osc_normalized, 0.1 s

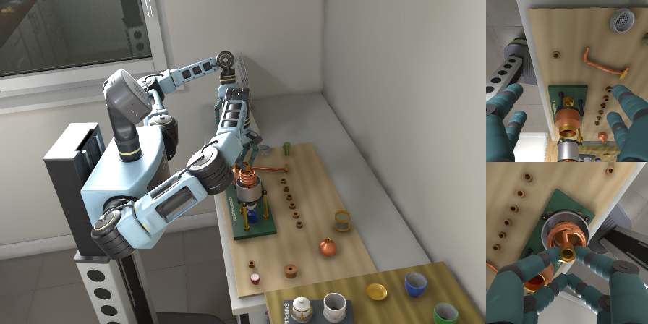R 332 185 256, -1 -4 -100, -68 -73 4, 9, tips 19 -12 129, 19 13 130, -19 5 130, -19 -4 130. L 253 530 221, 8 -33 -94, 97 23 0, 100, tips 18 59 131, 19 -58 131, -19 -58 131, -19 58 131. Base. Camera 521 -1026 1110, -13 81 -57, 99 10 -8

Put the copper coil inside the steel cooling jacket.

[-0.001, 0.000, -0.004, 0.000, 0.000, 0.000, 1.00, 0.000, 0.000, 0.000, 0.000, 0.000, 0.000, 0.000, 0.000, 0.000, 0.000, 0.000, 0.000, 0.000, 0.000, 0.000, 0.000, 0.000, 0.000, -0.79, 0.000, 0.000, 0.000, 0.000, 0.000, 0.000, 0.000, 0.000, 0.000, 0.000, 0.000, 0.000, 0.000, 0.000, 0.000]
